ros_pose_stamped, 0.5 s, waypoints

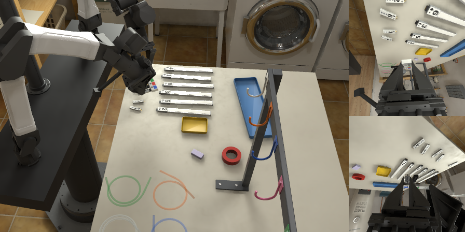R 350 -25 125, 44 35 -83, -50 86 10, 14. L 350 68 134, 36 -53 -77, 86 50 7, 23. Camera 605 -838 961, -11 65 -75, 99 17 0
right_pose: {position: {x: 0.3496, y: -0.0254, z: 0.1252}, orientation: {x: -0.237, y: 0.927, z: 0.120, w: 0.267}}
right_gripper: {position: 0.0138}
left_pose: {position: {x: 0.3500, y: 0.0680, z: 0.1344}, orientation: {x: 0.479, y: 0.809, z: -0.143, w: 0.310}}
left_gripper: {position: 0.0228}

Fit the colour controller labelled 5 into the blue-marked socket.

right_pose: {position: {x: 0.3506, y: -0.0696, z: 0.1648}, orientation: {x: -0.157, y: 0.944, z: 0.102, w: 0.273}}
left_pose: {position: {x: 0.3531, y: 0.0697, z: 0.1338}, orientation: {x: 0.479, y: 0.809, z: -0.143, w: 0.309}}
left_gripper: {position: 0.0128}
